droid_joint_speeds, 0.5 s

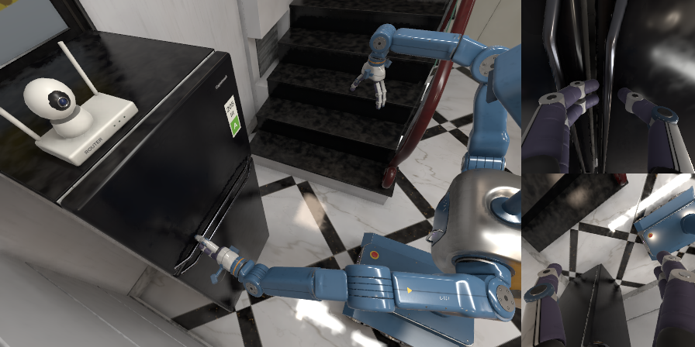R joints 164 24 74 -23 -88 -156, 522 -404 529, 0 1 -100, -86 50 0, 126, tips 0 -75 146, 12 74 147, -12 74 147. L joints 121 24 63 134 -40 26, 862 394 436, 99 -12 0, 0 0 100, 26, tips 0 22 146, 12 -21 147, -12 -21 147. Torso joints 566. Camera 466 538 1221, 34 -49 -80, -89 -44 -11

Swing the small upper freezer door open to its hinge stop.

[0.00, 0.00, 0.00, 0.00, 0.00, 0.00, 0.00, 0.000, 0.000, 0.000, 0.000, 0.000, 0.000, 0.000, 0.000, 0.000, 0.00, 0.00, -0.01, 0.00, 0.00, 0.00, 1.00, 0.000, -0.023, 0.000, 0.000, 0.022, 0.000, 0.000, 0.022, 0.000, 0.000]
